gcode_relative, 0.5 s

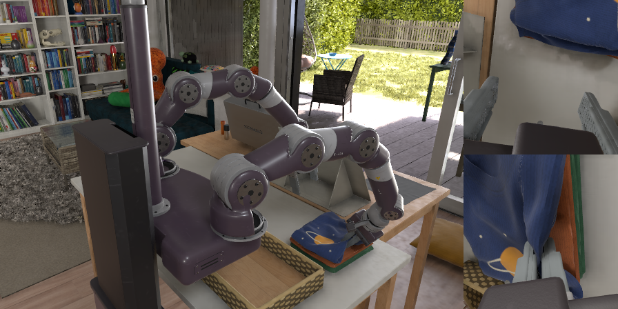R 524 -189 876, 1 54 -84, -2 -84 -54, 9. L 558 29 991, 22 -7 -97, -97 -6 -22, 93. Base. Camera -411 -752 1602, 58 72 -38, 78 -63 0

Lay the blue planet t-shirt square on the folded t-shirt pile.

T1 G91 G1 X-0.9 Y-0.7 Z-15.0 A2.2 B-0.3 C-0.9 S4.4
